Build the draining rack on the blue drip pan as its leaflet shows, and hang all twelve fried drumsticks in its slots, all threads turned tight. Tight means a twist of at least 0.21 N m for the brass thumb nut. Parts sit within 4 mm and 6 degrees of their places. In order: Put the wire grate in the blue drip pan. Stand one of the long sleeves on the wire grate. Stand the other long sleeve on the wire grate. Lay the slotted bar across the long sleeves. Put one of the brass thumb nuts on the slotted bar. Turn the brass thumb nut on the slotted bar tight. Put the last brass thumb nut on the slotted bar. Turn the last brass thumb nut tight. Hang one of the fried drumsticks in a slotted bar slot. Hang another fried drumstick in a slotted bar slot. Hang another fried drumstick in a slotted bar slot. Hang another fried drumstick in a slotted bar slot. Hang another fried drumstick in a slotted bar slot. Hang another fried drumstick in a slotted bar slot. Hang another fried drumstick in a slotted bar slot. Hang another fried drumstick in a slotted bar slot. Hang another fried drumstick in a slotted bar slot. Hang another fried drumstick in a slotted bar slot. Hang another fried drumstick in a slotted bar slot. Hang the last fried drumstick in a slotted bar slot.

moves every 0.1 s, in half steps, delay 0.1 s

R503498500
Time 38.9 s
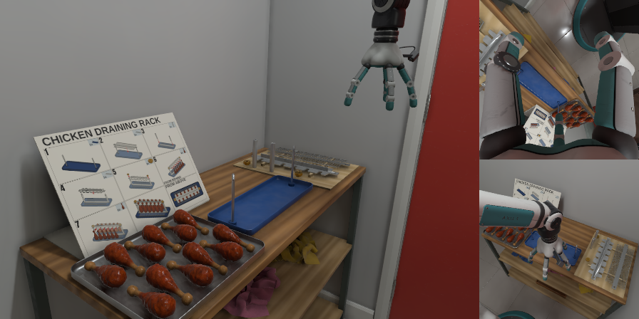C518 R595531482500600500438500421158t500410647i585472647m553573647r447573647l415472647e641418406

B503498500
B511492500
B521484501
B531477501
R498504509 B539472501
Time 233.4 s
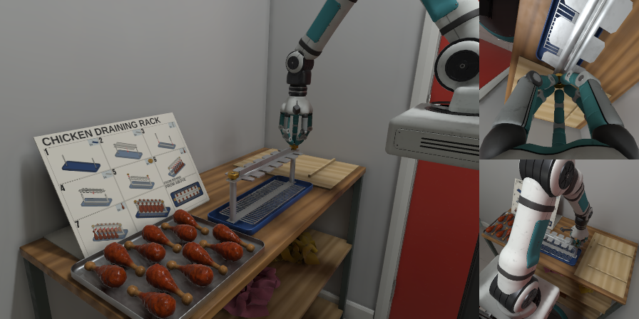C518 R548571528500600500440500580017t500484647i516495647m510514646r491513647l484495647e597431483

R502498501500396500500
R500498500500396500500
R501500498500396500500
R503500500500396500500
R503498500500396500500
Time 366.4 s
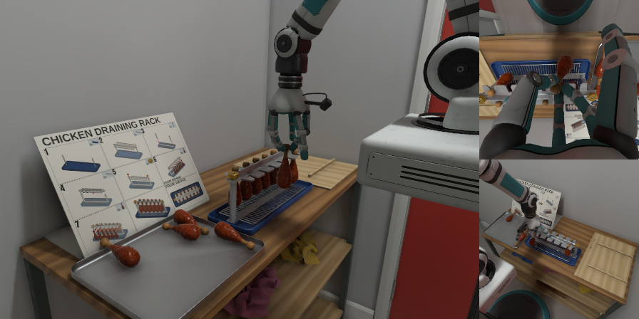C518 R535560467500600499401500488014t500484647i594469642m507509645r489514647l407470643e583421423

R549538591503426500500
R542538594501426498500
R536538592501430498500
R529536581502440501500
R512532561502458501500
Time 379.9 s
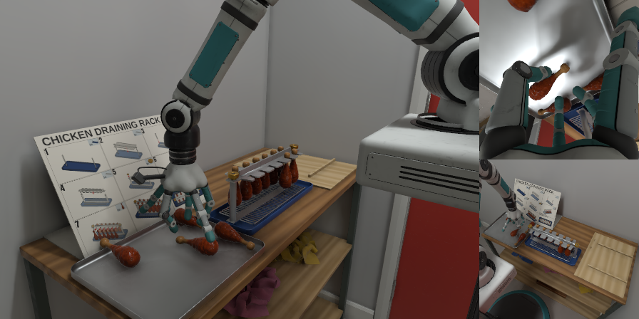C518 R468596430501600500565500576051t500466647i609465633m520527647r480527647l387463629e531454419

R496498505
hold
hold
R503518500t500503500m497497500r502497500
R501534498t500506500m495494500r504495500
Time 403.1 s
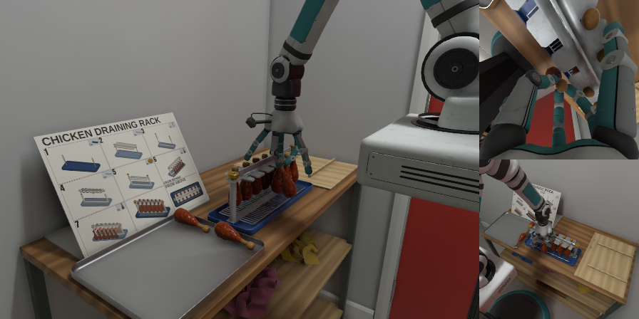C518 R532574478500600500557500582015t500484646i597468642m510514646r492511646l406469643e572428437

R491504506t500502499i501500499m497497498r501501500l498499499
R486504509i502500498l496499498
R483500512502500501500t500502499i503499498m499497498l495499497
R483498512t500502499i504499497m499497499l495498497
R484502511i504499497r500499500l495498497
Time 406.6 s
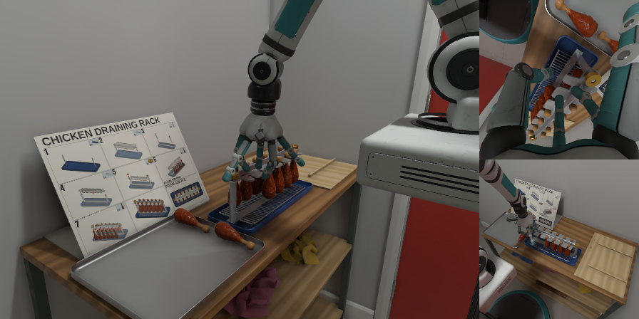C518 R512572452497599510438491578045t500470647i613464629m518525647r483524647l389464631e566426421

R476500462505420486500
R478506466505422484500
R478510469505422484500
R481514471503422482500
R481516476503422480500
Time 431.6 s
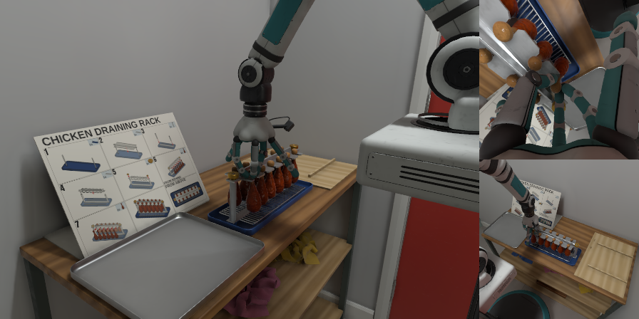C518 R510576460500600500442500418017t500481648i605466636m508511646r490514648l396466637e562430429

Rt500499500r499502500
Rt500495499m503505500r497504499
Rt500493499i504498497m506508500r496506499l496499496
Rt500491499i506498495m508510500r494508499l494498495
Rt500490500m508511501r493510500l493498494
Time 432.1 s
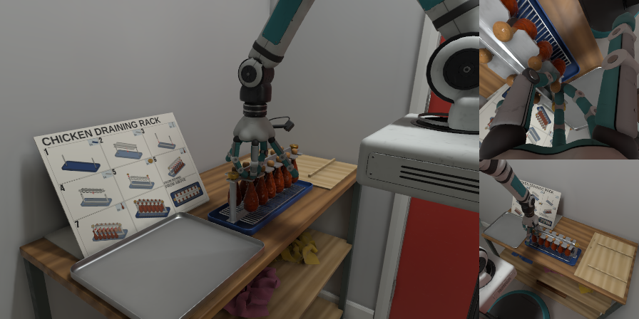C518 R510576460500600500442500418028t500476647i607466635m512516646r488517646l395466635e562430429

Rm506508501r491511501l495498495
Ri503499497r491512502l497499497
Rm502503500r491512503
Ri502499498r490513504
R498488499i503499497r490513504
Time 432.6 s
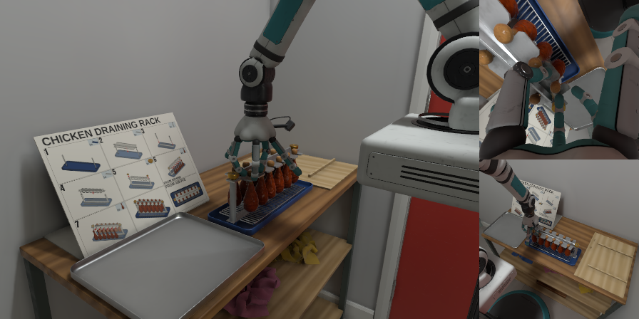C518 R511575460499600500442500418045t500468647i610464632m519526647r484522644l388463629e562430429

R497468500r490514504
R502444504500504500500r491512504
R510422510500512500500r497504502
R518412519500524500500r504495500
R526410532498538499500r506492498
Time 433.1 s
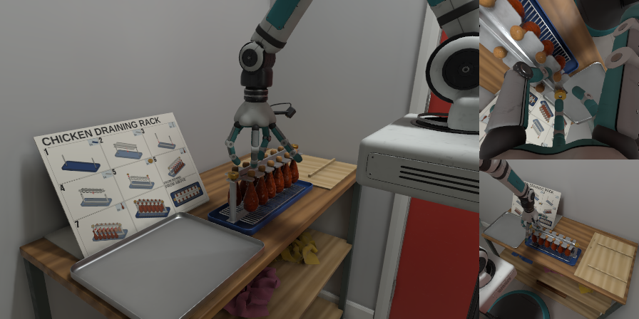C518 R512559462499600500435500424056t500467647i611464631m519527647r475534648l388463629e573424424

R530414540498546499500r505493498
R530420540500548500500
R526432532501540498500
R519448524501530498500r501499500
R514468515500518500500
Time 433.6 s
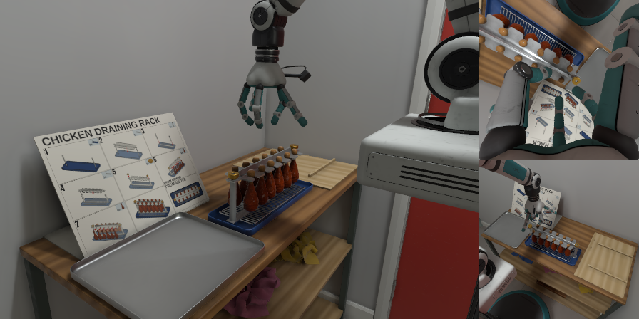C518 R518540471500600500411500455050t500467647i611464631m519527647r480527647l388463629e585420419

hold
hold
hold
R502498501500500500500
hold
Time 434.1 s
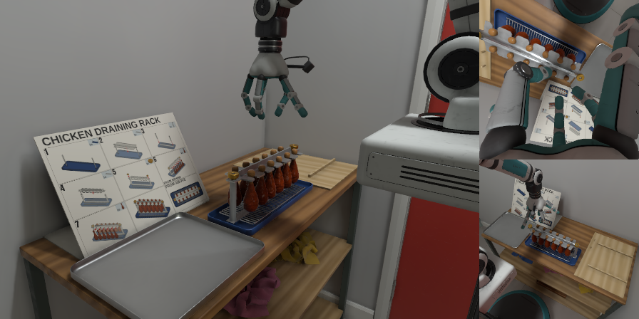C518 R519538472500600500409500458050t500467647i611464631m519527647r481527647l388463629e585419418

hold
hold
hold
hold
hold
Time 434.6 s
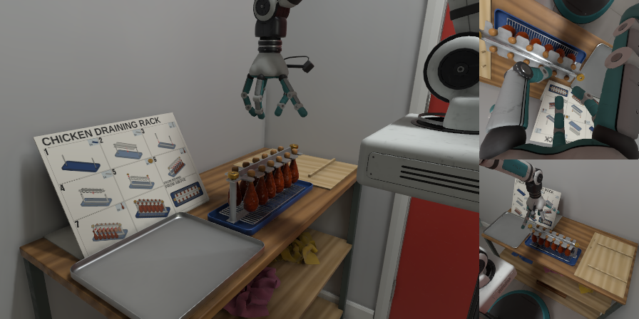C518 R519538472500600500409500458050t500467647i611464631m519527647r481527647l388463629e585419419

hold
hold
hold
hold
hold
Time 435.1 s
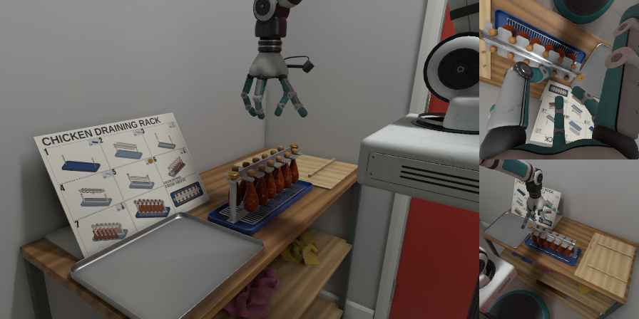C518 R519538472500600500409500458050t500467647i611464631m519527647r481527647l388463629e585419419

done
